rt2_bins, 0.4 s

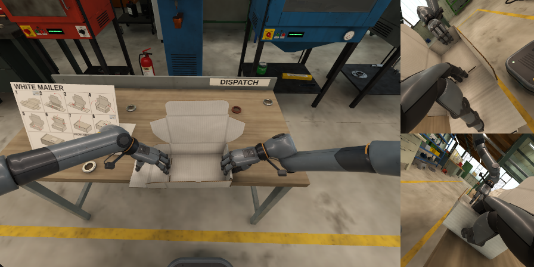R 459 -116 836, -2 38 -92, -8 92 39, 7, tips 16 38 121, 25 62 124, 6 62 124, -14 61 121. L 476 196 822, 1 7 -100, -2 100 6, 96, tips 17 13 122, 29 -106 123, 6 -106 125, -18 -107 121. Base. Head 0 50. Camera 126 0 1466, 64 0 -77, 0 -100 0

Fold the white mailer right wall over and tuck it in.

0 129 128 128 121 127 129 253 128 128 128 128 128 128 128 128 128 128 128 128 128 128 128 128 128 128 0 128 128 128 128 128 128 128 128 128 128 128 128 128 128 128 128 128
